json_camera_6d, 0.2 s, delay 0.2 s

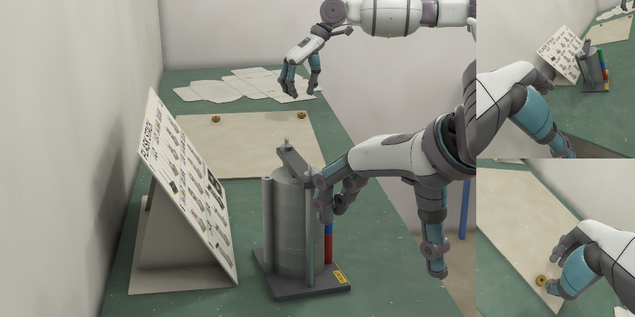R 194 -209 1972, 4 93 37, -94 16 -31, 35, tips 22 31 153, 33 85 155, 9 86 154. L 169 87 751, 0 83 56, 70 40 -60, 119, tips 22 14 152, 30 -130 154, 6 -130 154. Base. Camera 620, -4 -93 -36
{"right": {"position": [0.194, -0.209, 1.972], "rotation": [0.344, 0.334, -0.878, -0.938, 0.158, -0.308], "gripper": 0.035, "thumb": [0.022, 0.031, 0.153], "index": [0.033, 0.085, 0.155], "middle": [0.009, 0.086, 0.154]}, "left": {"position": [0.169, 0.087, 0.751], "rotation": [0.719, -0.392, 0.574, 0.696, 0.402, -0.595], "gripper": 0.119, "thumb": [0.022, 0.014, 0.152], "index": [0.030, -0.130, 0.154], "middle": [0.006, -0.130, 0.154]}, "base": [0.000, 0.000, 0.000]}

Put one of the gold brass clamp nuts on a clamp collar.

{"right": {"position": [0.197, -0.170, 1.986], "rotation": [0.343, 0.334, -0.878, -0.939, 0.157, -0.307], "gripper": 0.035, "thumb": [0.022, 0.030, 0.153], "index": [0.034, 0.085, 0.155], "middle": [0.010, 0.086, 0.155]}, "left": {"position": [0.169, 0.087, 0.751], "rotation": [0.719, -0.392, 0.574, 0.695, 0.402, -0.595], "gripper": 0.119, "thumb": [0.022, 0.014, 0.152], "index": [0.030, -0.130, 0.154], "middle": [0.006, -0.130, 0.154]}, "base": [0.000, 0.000, 0.000]}
